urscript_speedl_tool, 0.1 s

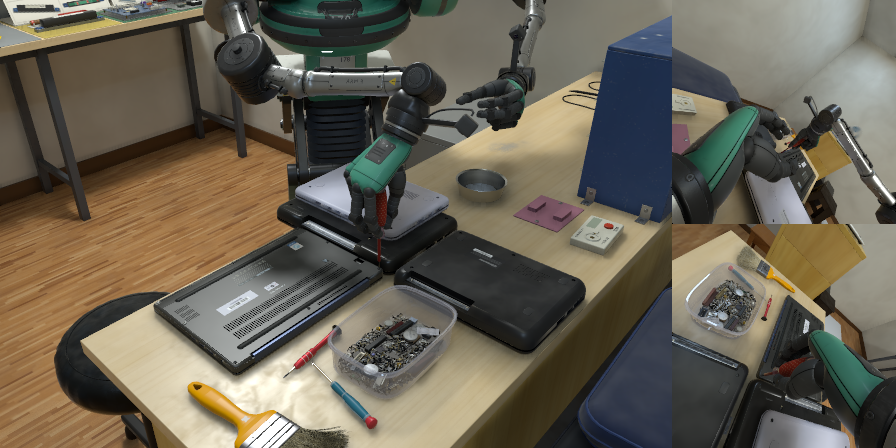R 57 484 803, 3 100 6, -78 6 -63, 9, tips 15 33 124, 24 58 125, 6 58 125, -10 43 56, -22 42 51. L 239 377 1041, -89 2 -46, -46 3 89, 42, tips 15 -18 124, 23 -75 126, 6 -75 125, -10 -40 66, -21 -39 60. Base. Camera 584, -1 51 86, 100 2 0

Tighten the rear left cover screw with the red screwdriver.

speedl(in_tool([0.001, 0.004, 0.004, -0.12, -0.10, -1.94]), a=5) # right
rq_move(253) # right
set_thumb([0.000, 0.000, 0.000]) # right
set_index([0.000, 0.000, 0.000]) # right
set_middle([0.000, 0.000, 0.000]) # right
set_ring([0.000, 0.000, 0.000]) # right
set_little([0.000, 0.000, 0.000]) # right
speedl(in_tool([0.000, 0.000, 0.000, 0.00, 0.00, 0.00]), a=5) # left
rq_move(143) # left
set_thumb([0.000, 0.000, 0.000]) # left
set_index([0.000, 0.000, 0.000]) # left
set_middle([0.000, 0.000, 0.000]) # left
set_ring([0.000, 0.000, 0.000]) # left
set_little([0.000, 0.000, 0.000]) # left
set_base([0.000, 0.000, 0.00])
